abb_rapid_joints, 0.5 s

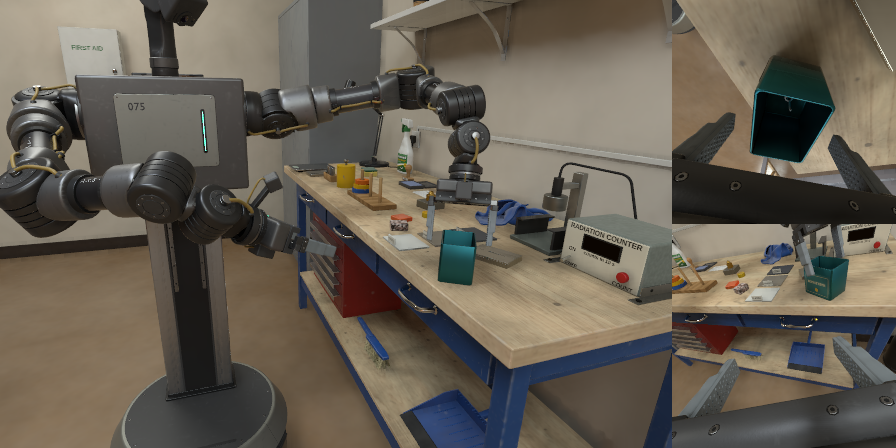R joints 70 -7 -68 63 -58 20 -136, 473 246 107, -35 84 -42, 92 38 0, 110. L joints -41 106 31 93 -58 18 74, 487 572 87, 28 -19 -94, 57 82 0, 110. Torso joints 698. Camera 1173 67 370, -90 30 -30, 31 95 1
T_ROB_R: MoveAbsJ [70.4,-7.2,-67.8,63.4,-57.9,19.9,-136.5], vmax, fine, tool0;
T_ROB_R: g_MoveTo 109.9;
T_ROB_L: MoveAbsJ [-41.3,106.0,31.1,93.2,-58.4,17.5,74.3], vmax, fine, tool0;
T_ROB_L: g_MoveTo 109.6;
Set_torso [698.3];

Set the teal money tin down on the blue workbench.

T_ROB_R: MoveAbsJ [70.5,-7.2,-67.7,63.5,-58.0,19.9,-136.4], vmax, fine, tool0;
T_ROB_L: MoveAbsJ [-27.8,105.9,32.2,91.5,-73.6,21.7,70.6], vmax, fine, tool0;
Set_torso [697.0];
